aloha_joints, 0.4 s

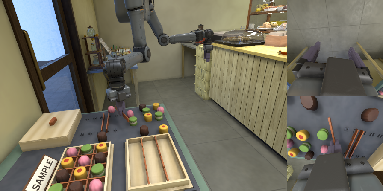R joints 5 -7 105 104 -25 -97 -27, 3 -583 996, 0 0 -100, -80 -60 0, 3. L joints 19 2 4 79 2 -98 -6, 541 286 1037, 0 0 -100, 0 -100 0, 94. Torso joints 695. Base. Camera 231 -1260 1369, -16 91 -39, 99 14 -8
[0.333, 0.028, 0.065, 1.373, 0.036, -1.708, -0.106, 1.00, 0.089, -0.130, 1.835, 1.822, -0.443, -1.687, -0.464, 0.03, 0.695, 0.000, 0.000, 0.000]

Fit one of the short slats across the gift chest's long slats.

[0.333, 0.028, 0.065, 1.373, 0.036, -1.708, -0.106, 1.00, 0.076, -0.009, 1.748, 1.691, -0.527, -1.682, -0.591, 0.00, 0.695, 0.000, 0.000, 0.000]
